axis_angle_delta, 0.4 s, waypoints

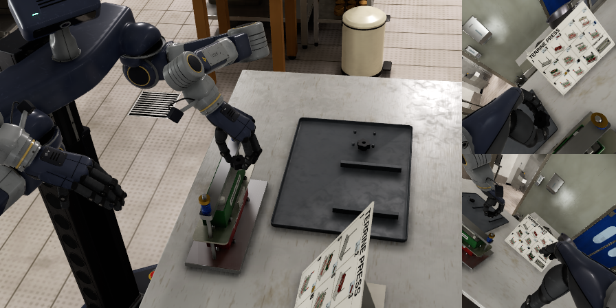R 371 -326 391, 18 8 -98, 91 38 20, 96, tips 15 -12 123, 21 106 124, 4 106 125, -13 107 122, -28 104 102. L 484 5 265, 1 1 -100, -100 -9 -1, 29, tips 14 -24 125, 24 -67 125, 6 -67 126, -11 -43 56, -22 -42 50. Base. Camera 1066 -862 1151, -44 63 -64, 86 50 -10

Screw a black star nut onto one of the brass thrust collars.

right position: 0.0 0.0 0.0
left position: -2.9 -8.3 -0.1; rotation: -0.04 0.08 -1.00 3.4; gripper: 1.4; thumb: 0.1 -1.7 -0.4; index: -0.1 0.8 -0.2; middle: 0.0 1.0 -0.3; ring: 0.0 0.0 0.0; little: 0.1 0.0 0.0
base: 0.0 0.0 0.0
